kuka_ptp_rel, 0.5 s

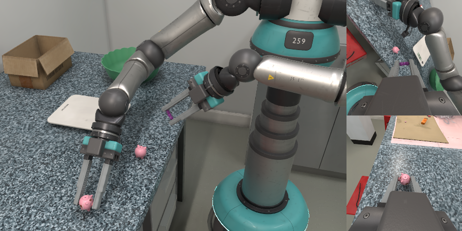R joints 5 51 -5 92 45 -43 9, 508 -407 794, 76 -1 -65, -2 -100 -1, 33. L joints 73 0 -88 98 70 -47 73, 281 -281 898, -5 -72 -69, -41 -61 67, 27. Torso joints 188. Camera 932 -99 1350, -80 -22 -56, -26 97 0

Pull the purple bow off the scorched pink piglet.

R: PTP_REL {A1 0.10, A2 -1.13, A3 -0.80, A4 -1.93, A5 -0.37, A6 1.83, A7 -0.99}
R: GRIP(56.0)
L: GRIP(0.0)
